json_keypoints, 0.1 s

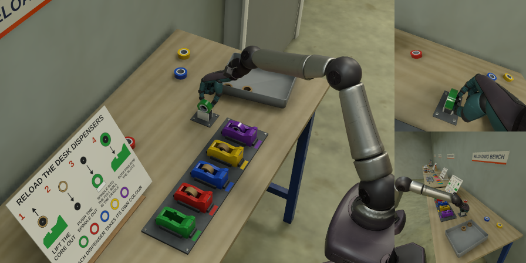R 701 -134 62, 2 35 -94, 100 -5 0, 10, tips 15 30 125, 15 65 126, 6 44 67, -10 42 60, -21 40 54. Base. Camera -4 1179 1440, 35 -61 -72, -87 -50 0
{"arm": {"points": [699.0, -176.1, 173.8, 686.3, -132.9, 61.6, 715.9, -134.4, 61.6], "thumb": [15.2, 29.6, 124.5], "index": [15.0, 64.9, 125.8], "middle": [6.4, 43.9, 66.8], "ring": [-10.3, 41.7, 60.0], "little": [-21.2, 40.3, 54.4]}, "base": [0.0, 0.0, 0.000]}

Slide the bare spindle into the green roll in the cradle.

{"arm": {"points": [699.0, -175.7, 173.5, 691.1, -132.7, 61.3, 711.0, -133.8, 61.2], "thumb": [15.2, 31.6, 124.0], "index": [15.0, 62.9, 125.3], "middle": [6.4, 44.0, 66.7], "ring": [-10.4, 41.9, 60.4], "little": [-20.6, 40.3, 54.5]}}
